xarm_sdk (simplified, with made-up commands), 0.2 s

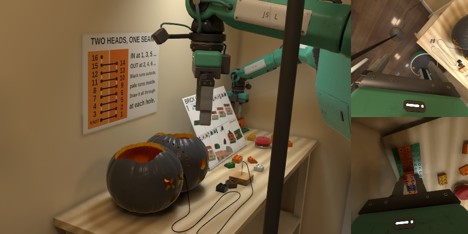R 277 -915 852, 0 1 -100, -82 58 1, 30. L 567 417 1164, 0 0 -100, 0 -100 0, 110. Base. Camera 636 1219 1345, -2 -97 -24, -100 1 5
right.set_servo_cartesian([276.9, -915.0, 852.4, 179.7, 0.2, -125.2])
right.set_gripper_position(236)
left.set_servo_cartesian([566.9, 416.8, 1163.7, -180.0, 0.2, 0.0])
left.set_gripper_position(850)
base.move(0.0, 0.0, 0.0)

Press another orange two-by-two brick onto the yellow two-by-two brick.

right.set_servo_cartesian([276.6, -913.9, 848.1, 179.8, 0.2, -125.2])
right.set_gripper_position(161)
left.set_servo_cartesian([566.3, 417.2, 1163.9, -180.1, 0.1, 0.0])
base.move(0.0, 0.1, 0.0)
